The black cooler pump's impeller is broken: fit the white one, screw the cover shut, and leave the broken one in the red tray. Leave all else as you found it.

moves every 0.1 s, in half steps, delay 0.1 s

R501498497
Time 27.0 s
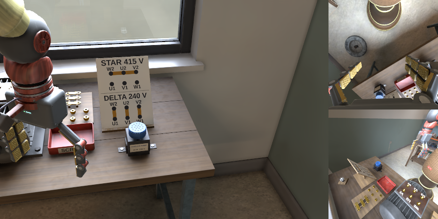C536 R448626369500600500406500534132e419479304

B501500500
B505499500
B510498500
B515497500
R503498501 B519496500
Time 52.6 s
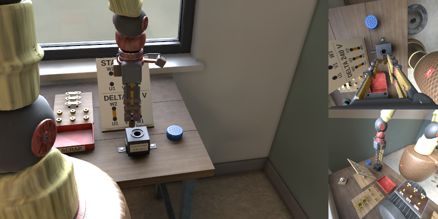C536 R481646446500600501514501401029e464489390

R393496508500494500500
R386498505501492502500
R385498503499492503500
R391500504499494503500
R401506505499494503500
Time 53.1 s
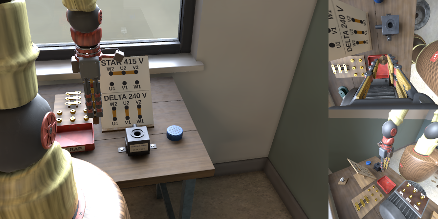C536 R452645449501600500520500402029e450488391

R423522502501494504500
R451538501
R476544499
R490540499501500502500
R498524497
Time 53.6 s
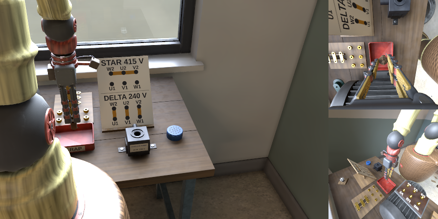C536 R437654450500600500523500403029e442493397

hold
R502496499
hold
R502500499
R502516499
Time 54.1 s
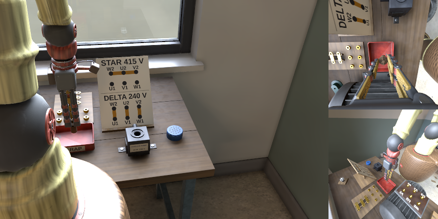C536 R437656450500600500523500403029e441495399

R502532499
R501538497
R501532497
R501526497
R501522497
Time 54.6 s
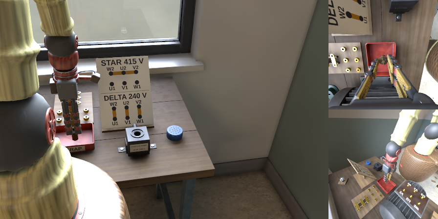C536 R437665450500600500523500403029e441500405

R501512497
R501502497
hold
hold
R502498496500500500515
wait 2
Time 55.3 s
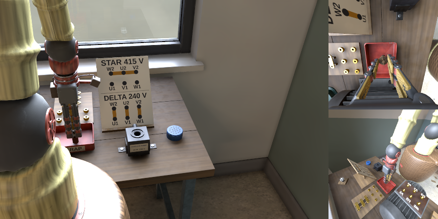C536 R437667450500600500523500403029e441502407

hold
R500498500
hold
hold
hold
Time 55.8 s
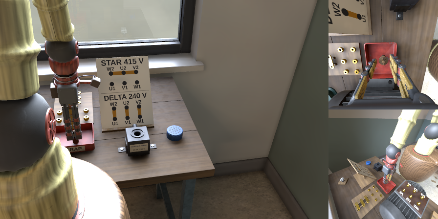C536 R437668450500600500523500403044e441502407

R501468497
R499442503
R494424523
R486428545
R477450579
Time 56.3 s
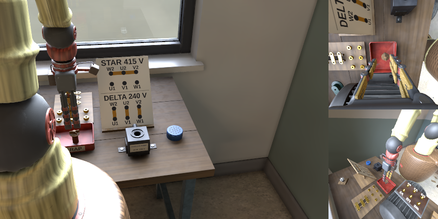C536 R436656453500600501523501403044e441496402

R469476603
R465488616
R464490617
R465488616
R467488614
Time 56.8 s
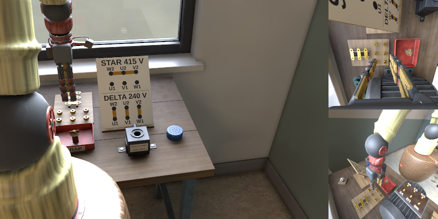C536 R427651482500600499523499403044e437501411

R473488616
R484492615503500501506
R514498610
R545502599
R581506574
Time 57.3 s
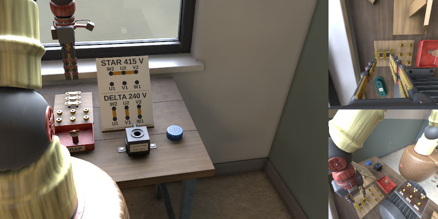C536 R425650512501600499523499403044e435515427

R606508550
R619512532
R621512524
R620514520
R620514520
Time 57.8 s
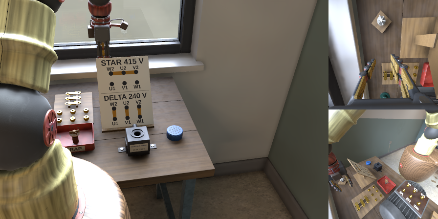C536 R453654525500600500523500403050e448525435

R617512522
R610512519
R587510513
R560506508
R529498505
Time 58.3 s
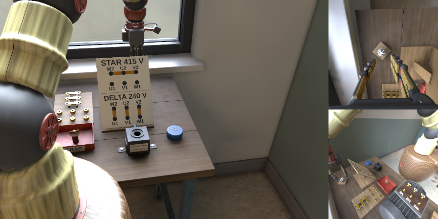C536 R481658530499600500523500403050e464534439

hold
hold
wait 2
R502496496
hold
hold
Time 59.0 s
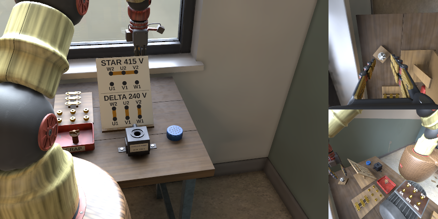C536 R483658530500600500523500403050e465535440

R501496494
hold
hold
hold
R502510503500500500494
R503526508
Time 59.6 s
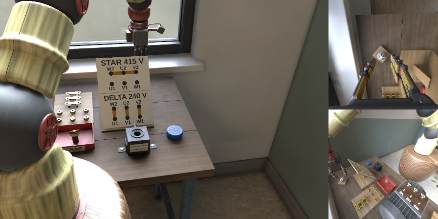C536 R483658530500600500523500403050e465535439

R502534506
R501532502
R502526499
R502524496
R501512497
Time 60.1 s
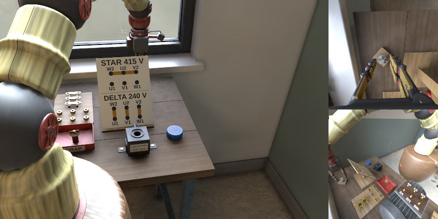C536 R483667532500600500523500403044e466542442

hold
hold
R501494497500500500479
hold
hold
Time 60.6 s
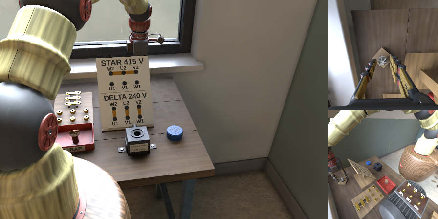C536 R483669532500600500523500403044e466543443

hold
hold
hold
hold
hold
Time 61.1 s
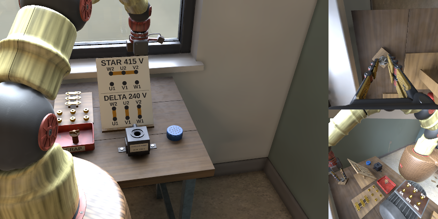C536 R483669532500600500523500403030e466543443

hold
R501496497501500502490
hold
hold
hold
hold
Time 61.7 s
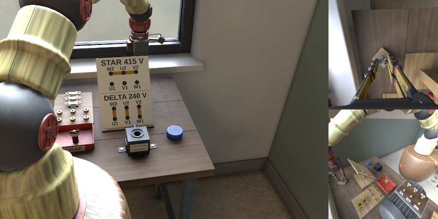C536 R483669532500600500523500403029e466543443

hold
R501470497
R502442496
R506414498
R515412497
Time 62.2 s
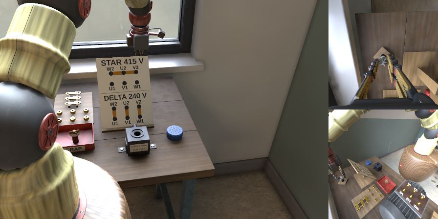C536 R483661532500600501523501403029e466539441

R543420503
R572440508
R598466503
R605486489
R591496453
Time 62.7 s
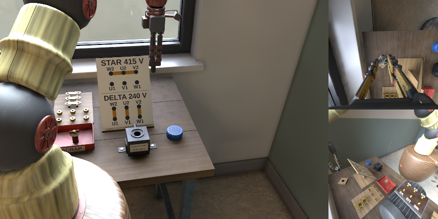C536 R500646533499600500523500403029e472534439

R566494419
R543492391
R529492383
R522498380
R518500381
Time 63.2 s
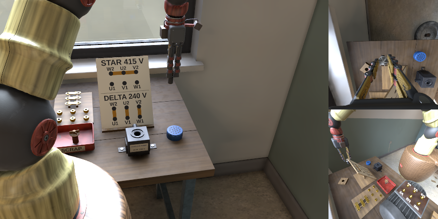C536 R514646512500600502523502403029e480521427

R505498380497498499500
R491498380497494499500
R470498381497478499500
R455496386497462499500
R439496394497456499500
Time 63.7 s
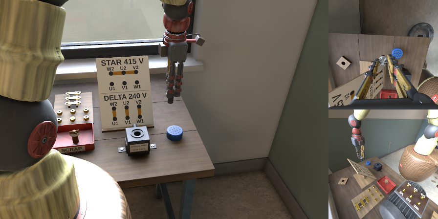C536 R512646478500600501534501406029e479505410

R428498401498456501500
R425498406498456501500
R427498409498458501500
R434500421498464501500
R450504437498472501500
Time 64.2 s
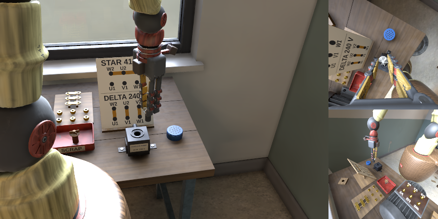C536 R493646452501600501567500426029e470493395

R472516464498482501500
R487528484
R498520497
hold
hold
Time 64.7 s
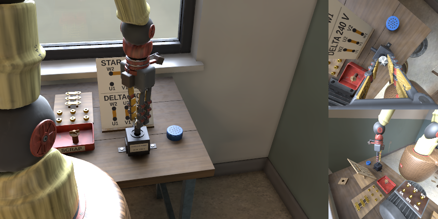C536 R487651446500600500575500434029e467493394

R499496496
hold
R502498499
hold
hold
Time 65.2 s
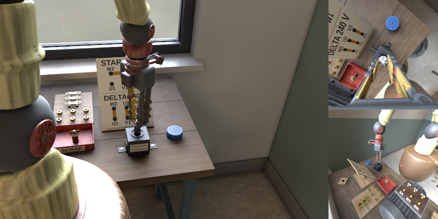C536 R487651446500600500575500434029e467493393

hold
hold
R500498500
hold
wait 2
R501498497
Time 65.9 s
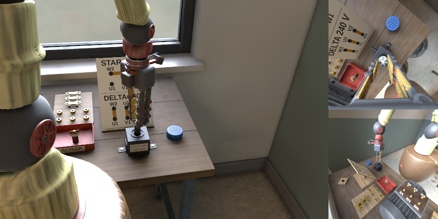C536 R487651446500600500575500434029e467493394

R499502496
R499506496
R499508496
R501508497
R501508497
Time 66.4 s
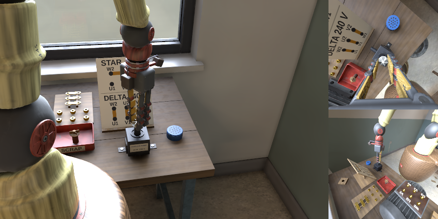C536 R487653446500600500575500434029e467494394

R501508497
R501508497
R501508497
R501508497
R502508499
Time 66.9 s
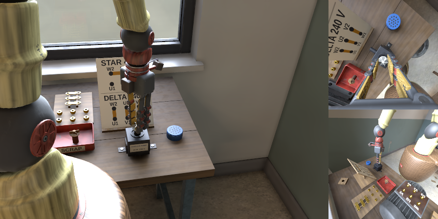C536 R487656446500600500575500434029e468496396

R502508499
R501508497
R501506497
R501506497
R501508497
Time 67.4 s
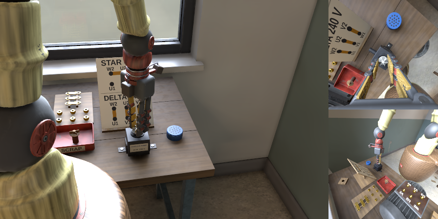C536 R487659446500600500575500434029e469498398

R501506497
hold
hold
R501498497501500502515
hold
R501498497500500500500
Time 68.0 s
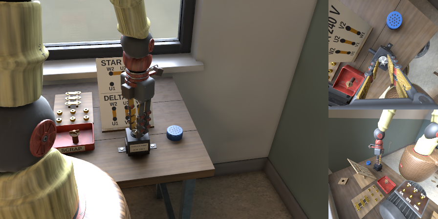C536 R487660446500600500575500434029e469498399

hold
hold
hold
hold
hold
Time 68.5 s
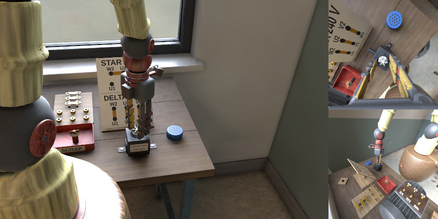C536 R487661446500600500575500434044e469499399

hold
hold
R502474499
R506452501500502500532
R521450510
R541466519500504500500
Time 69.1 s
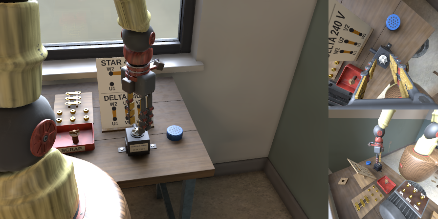C536 R488654446500600500574500433044e468496396

R566484536
R587494549500504500500
R594500553500504500500
R589504549500504500500
R570520538502504499500
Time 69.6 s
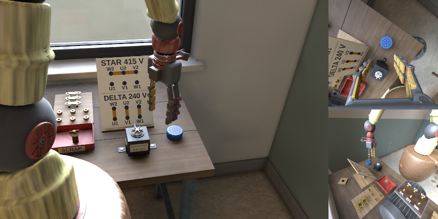C536 R508652458499600500572500431076e477499400

R547536524
R525544512501502497500
R510540505
R500524500502502499500
R498506497
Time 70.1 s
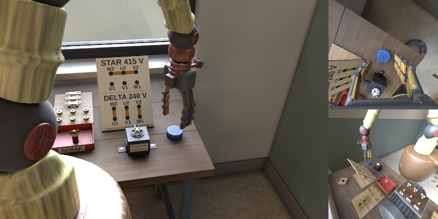C536 R517662463499600499571500429076e485508407

hold
hold
hold
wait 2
R499496498
R496496498
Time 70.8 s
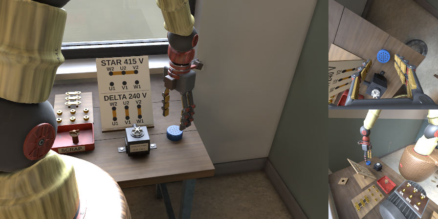C536 R517663463500600500570500429076e485509408

hold
hold
hold
R502516499500500500496
R504534499
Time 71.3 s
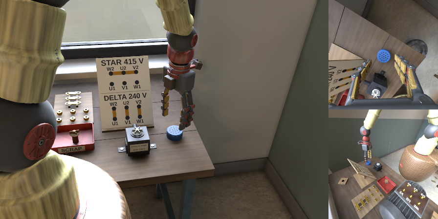C536 R517662463500600500570500429076e485509408

R503546498
R502542499
R499538498
R499530498
R499518498
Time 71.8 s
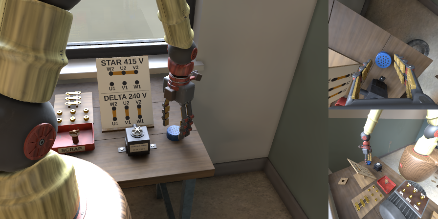C536 R517674463499600500570500429072e488516412

hold
hold
R499496498500500500468
hold
hold
hold
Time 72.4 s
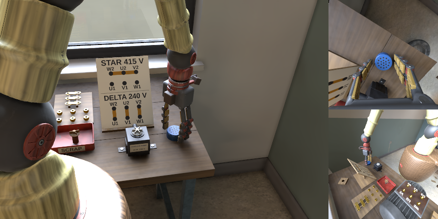C536 R517676463500600500570500429072e489518414

hold
hold
hold
hold
hold
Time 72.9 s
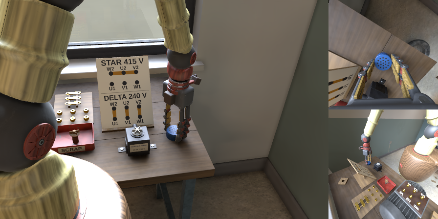C536 R517676463500600500570500429053e489518414

hold
hold
hold
R501472497502498499500
R501442497502496499500
R498410497500496500500
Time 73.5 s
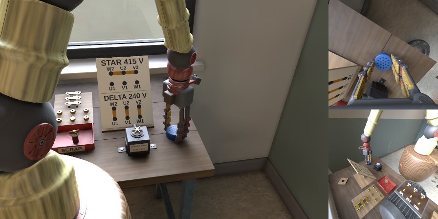C536 R517675463500600500571500429052e488517413

R491398494498496501500
R471406485498496501500
R450428471498494501500
R424458456500490500500
R407480446500488500500
